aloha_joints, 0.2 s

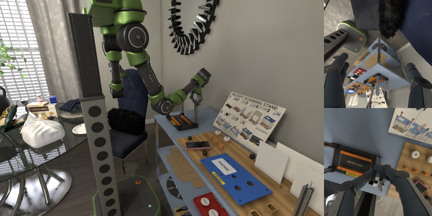R joints -4 18 102 46 -108 96, 576 -97 210, 20 8 -98, 23 -97 -3, 3, tips 0 -12 144, 12 0 145, -12 15 146. L joints 81 9 123 45 -109 159, 242 562 253, 16 -29 -94, 88 48 0, 126, tips 0 75 145, 12 -74 147, -12 -74 147. Torso joints 691. Base. Camera -157 -971 582, 43 84 -34, 89 -46 -2
[1.406, 0.149, 2.139, 0.777, -1.900, 2.775, 1.00, 0.000, 0.075, 0.145, 0.012, -0.074, 0.147, -0.012, -0.074, 0.147, -0.077, 0.312, 1.780, 0.805, -1.884, 1.684, 0.02, 0.000, -0.012, 0.144, 0.012, 0.000, 0.145, -0.012, 0.015, 0.146, 0.691, 0.000, 0.000, 0.000]

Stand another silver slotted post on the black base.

[1.407, 0.149, 2.139, 0.777, -1.900, 2.775, 1.00, 0.000, 0.075, 0.145, 0.012, -0.074, 0.147, -0.012, -0.074, 0.147, -0.077, 0.310, 1.762, 0.800, -1.869, 1.668, 0.00, 0.000, 0.008, 0.134, 0.012, -0.004, 0.142, -0.012, -0.012, 0.130, 0.691, 0.000, 0.000, 0.000]
